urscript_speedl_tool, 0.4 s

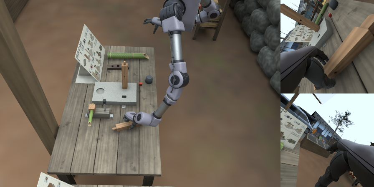R 129 1100 1664, -50 82 27, -72 -57 39, 96, tips 15 -12 123, 26 105 124, 5 106 125, -11 40 66, -27 38 60. L -16 1295 820, -35 93 -11, 31 0 -95, 54, tips 15 -12 124, 24 -81 126, 5 -81 125, -11 -40 66, -27 -38 59. Base. Camera 1327, 4 76 64, 100 -5 0

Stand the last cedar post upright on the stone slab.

speedl(in_tool([0.000, 0.000, 0.000, 0.00, 0.00, 0.00]), a=5) # right
rq_move(0) # right
set_thumb([0.000, 0.000, 0.000]) # right
set_index([0.000, 0.000, 0.000]) # right
set_middle([0.000, 0.000, 0.000]) # right
set_ring([0.000, 0.000, 0.000]) # right
set_little([0.000, 0.000, 0.000]) # right
speedl(in_tool([0.005, 0.000, 0.014, 0.00, 0.00, 0.00]), a=5) # left
rq_move(151) # left
set_thumb([0.000, -0.014, 0.000]) # left
set_index([-0.001, 0.015, -0.002]) # left
set_middle([0.000, 0.017, 0.000]) # left
set_ring([0.000, 0.000, 0.000]) # left
set_little([0.000, 0.000, 0.000]) # left
set_base([0.000, 0.000, 0.000])
